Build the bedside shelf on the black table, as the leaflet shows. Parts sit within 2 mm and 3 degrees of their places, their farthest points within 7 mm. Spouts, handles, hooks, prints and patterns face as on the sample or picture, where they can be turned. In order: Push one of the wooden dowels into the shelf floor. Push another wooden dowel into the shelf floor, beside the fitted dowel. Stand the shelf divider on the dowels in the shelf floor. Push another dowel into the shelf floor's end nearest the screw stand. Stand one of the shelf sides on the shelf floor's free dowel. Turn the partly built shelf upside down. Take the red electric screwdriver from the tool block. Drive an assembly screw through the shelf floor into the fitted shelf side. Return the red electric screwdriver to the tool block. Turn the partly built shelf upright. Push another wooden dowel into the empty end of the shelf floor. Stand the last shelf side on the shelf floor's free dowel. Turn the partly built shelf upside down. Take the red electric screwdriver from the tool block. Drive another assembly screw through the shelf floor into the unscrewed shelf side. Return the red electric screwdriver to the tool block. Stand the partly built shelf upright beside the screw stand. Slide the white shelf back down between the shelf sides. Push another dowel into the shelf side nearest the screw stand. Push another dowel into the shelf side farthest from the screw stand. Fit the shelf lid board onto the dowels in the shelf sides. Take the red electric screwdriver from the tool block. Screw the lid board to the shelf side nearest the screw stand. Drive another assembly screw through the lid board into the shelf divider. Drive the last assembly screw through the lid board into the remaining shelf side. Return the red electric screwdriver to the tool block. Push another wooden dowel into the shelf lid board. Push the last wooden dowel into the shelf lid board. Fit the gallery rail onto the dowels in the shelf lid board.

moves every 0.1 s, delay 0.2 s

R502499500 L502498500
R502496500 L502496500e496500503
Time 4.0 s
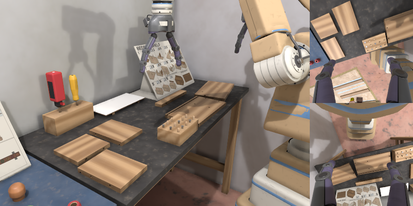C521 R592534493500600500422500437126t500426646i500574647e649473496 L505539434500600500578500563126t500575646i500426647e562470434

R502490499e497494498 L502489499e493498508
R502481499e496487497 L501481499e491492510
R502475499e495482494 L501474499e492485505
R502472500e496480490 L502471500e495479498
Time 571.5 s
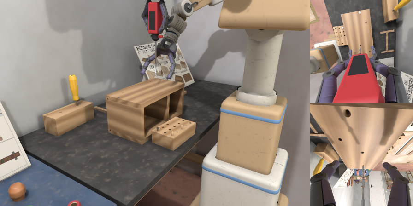C521 R501558483464577447583499444110t500437646i500563647e569481547 L499515480497600500425498566034t500523644i500472645e493425430

R498512495 L501507499
R497514495 L501509499
R498515495 L501510499
R500513497 L501508499
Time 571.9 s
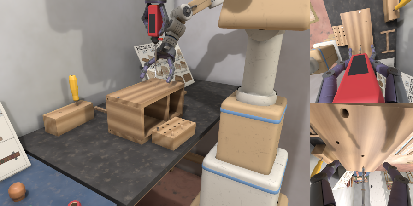C521 R499564482465577446583499444110t500437646i500563647e568484544 L499519480497600500425498566034t500523644i500472645e493427431

R501510499 L501505499
R501508500
R502510500
R503511500501501499500i500499500
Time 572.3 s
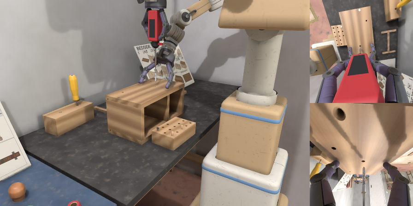C521 R499567481464576446583500444111t500437646i500564646e568486541 L499522480497600500425498566034t500523644i500472645e492429431

R503512500
Ri500498501
Rt500499501 L500498499
hold
Ri500497502
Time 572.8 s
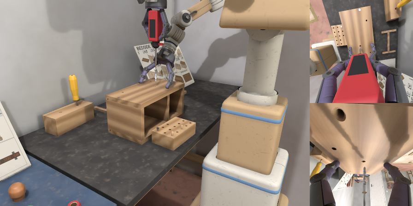C521 R499567481462575446582500443111t500437646i500565646e568487541 L499522481497600500425498566034t500523644i500472645e492429431

Ri500496502
R503512500t500498500
hold
Ri500495502 L499498498
hold
Rt500497500
Ri500495502
Ri500494502
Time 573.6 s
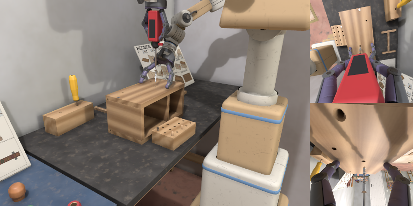C521 R499567481463575446583500444111t500437646i500564646e568487542 L499522481497600500425498566034t500523644i500472645e492430431

hold
L499498498
Ri500494502 L498499497
L497501496
L497502496
L498503497
Ri500493502 L499503497
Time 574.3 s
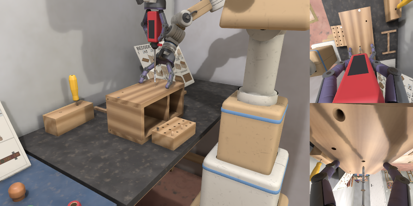C521 R499567481463575446583500444111t500437646i500564646e568487542 L498523480497600500425498567034t500523644i500472645e491430431

Rt500497499 L500503498
L500503498
L500504499
L500504499
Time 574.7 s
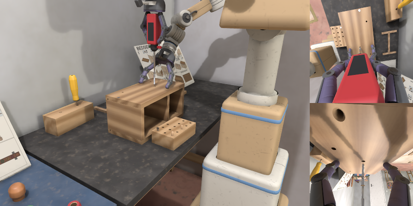C521 R499567481463575445583500444111t500436646i500564646e568487541 L498525479497600500425498566034t500523644i500472645e491431431

Ri500493502 L500504499
Rt500498500 L500505498
L500505498
L500505499
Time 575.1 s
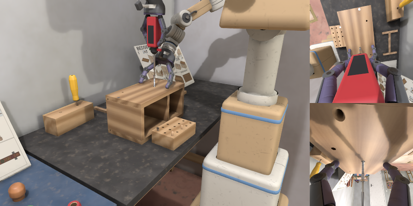C521 R499567481463575445583500444111t500436646i500564646e568487541 L498528479497600500425498566034t500523644i500472645e491433432

L500503499
L500501499
Ri500492502
Rt500498501
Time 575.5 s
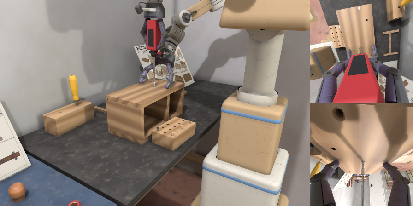C521 R499567481463575445583500444111t500436646i500564646e568487541 L498530480497600500425498566034t500523644i500472645e490435432

L500498498
hold
L500500498
L499503499
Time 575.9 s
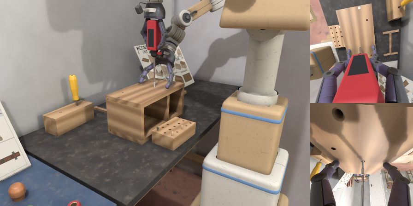C521 R499567481463575446583500444111t500436646i500563646e568487542 L498530479497600500425498566034t500523644i500472645e490435432

Rt500499500 L499505499
L500505498
L500508498
L500510498
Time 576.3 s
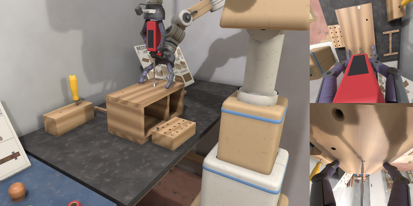C521 R499567481463575446583500444111t500436646i500563646e568487541 L498531480497600500425497566034t500523644i500472645e490436432

Ri500492503 L500511498
Rt500499500 L500511497
L500512497
hold
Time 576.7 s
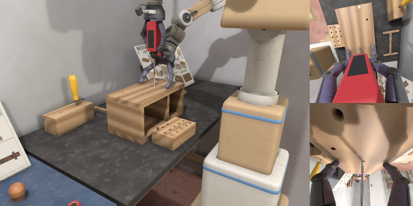C521 R499567481463575445583500444111t500436646i500563647e568487541 L498531480497600500425498566034t500523644i500472645e490436432

L500512498
hold
Rt500500499i500493502 L500512498
hold
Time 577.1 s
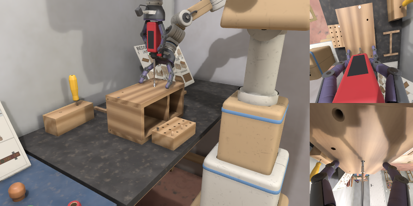C521 R499567481463575445583500444111t500436646i500563647e568487541 L498532480497600500425498566034t500523644i500472645e490437433

Ri500493501 L500511498
L500511498
Rt500501501 L501511498
L501511498
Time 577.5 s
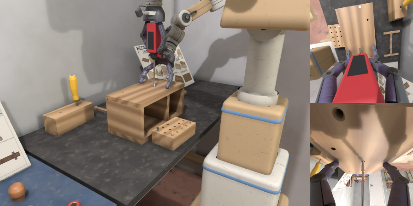C521 R499567481464575445583499444111t500436645i500563646e567487541 L498533480497600500424498565034t500523644i500471645e490437433

L501512498
Rt500501501
Ri500492502 L500511498
Rt500501501 L500512498
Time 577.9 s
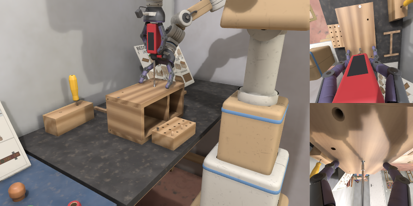C521 R499567481463575445583500444111t500436645i500563646e568487541 L498533480497600500424498565034t500523644i500472645e490438433

hold
L501511498
L501512498
Rt500502501
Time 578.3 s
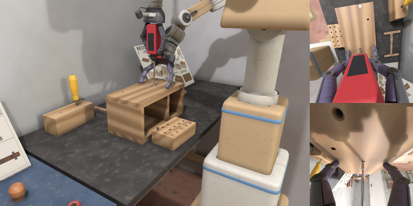C521 R499567481463575446583500444111t500436646i500563646e568487541 L498534480497600500424498565034t500523644i500471645e490438433

L500512498
hold
Ri500492503
Rt500502501 L501512498
